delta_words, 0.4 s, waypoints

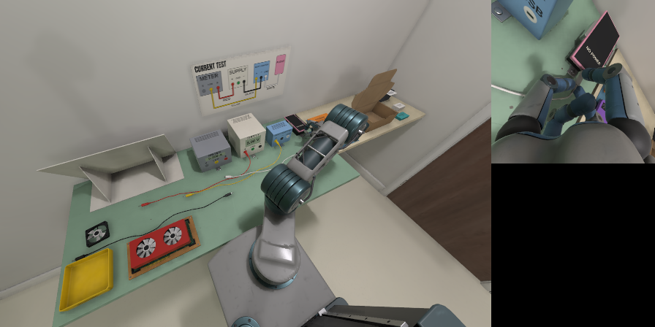R 372 687 770, -23 74 63, 90 -8 43, 2, tips 0 -7 156, 34 0 157, 0 13 158, 24 0 98. Base. Head -28 51. Camera 736, 0 78 62, 100 0 0

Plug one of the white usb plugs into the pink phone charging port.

R left 7 up 1 away 10 tipaway 0 close 2t500496503i500500500m500489494r500500501 B500500500 E501500
